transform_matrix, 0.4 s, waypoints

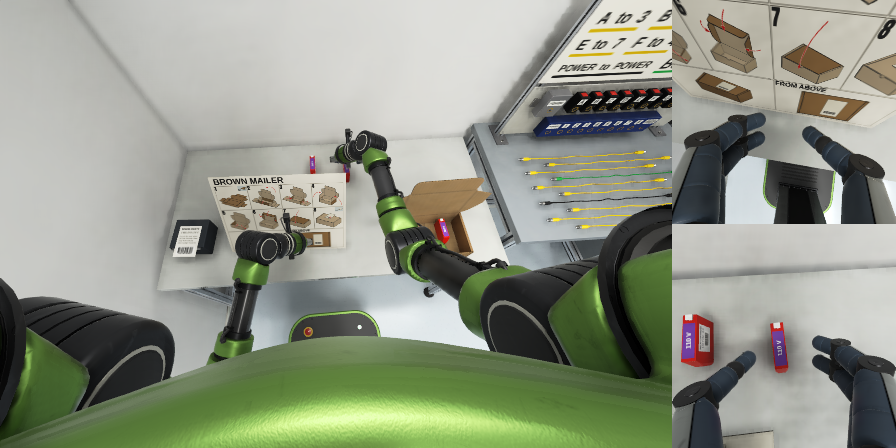R 728 -107 895, 49 -11 -86, -4 -99 10, 61, tips 0 -40 145, 12 39 147, -12 39 146. L 390 110 922, 37 11 -92, 4 -99 -10, 40, tips 0 29 145, 12 -28 146, -12 -28 147. Base. Camera 95 -5 1678, 42 -4 -91, -8 -100 0
right matrix: 0.869 -0.041 0.494 0.728 0.013 -0.994 -0.106 -0.107 0.495 0.099 -0.863 0.895; gripper: 0.061; thumb: 0.000 -0.040 0.145; index: 0.012 0.039 0.147; middle: -0.012 0.039 0.146
left matrix: 0.928 0.044 0.371 0.390 0.003 -0.994 0.110 0.110 0.374 -0.101 -0.922 0.922; gripper: 0.040; thumb: 0.000 0.029 0.145; index: 0.012 -0.028 0.146; middle: -0.012 -0.028 0.147
base: 0.000 0.000 0.000

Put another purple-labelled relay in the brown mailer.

right matrix: 0.865 -0.060 0.498 0.737 -0.002 -0.993 -0.116 -0.101 0.502 0.100 -0.859 0.887; gripper: 0.062
left matrix: 0.927 0.043 0.372 0.389 0.003 -0.994 0.110 0.110 0.374 -0.101 -0.922 0.922; middle: -0.012 -0.029 0.147
